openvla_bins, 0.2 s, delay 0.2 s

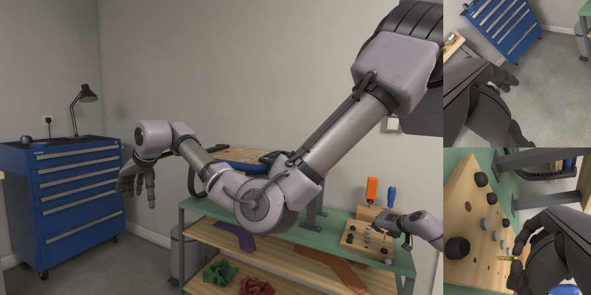R 659 344 973, 42 63 65, -60 -34 72, 0, tips 16 35 108, 22 55 109, 5 44 67, -12 41 60, -27 39 54. L -228 147 702, -2 99 17, 66 14 -74, 96, tips 15 12 123, 26 -105 124, 5 -106 125, -16 -106 122, -40 -102 103. Base. Camera 1263, 2 -99 -17

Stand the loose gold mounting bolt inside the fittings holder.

128 132 128 130 129 127 0 128 128 128 128 128 128 128 128 128 128 128 128 128 128 128 128 128 128 128 128 128 255 128 128 128 128 128 128 128 128 128 128 128 128 128 128 128 128 128 128
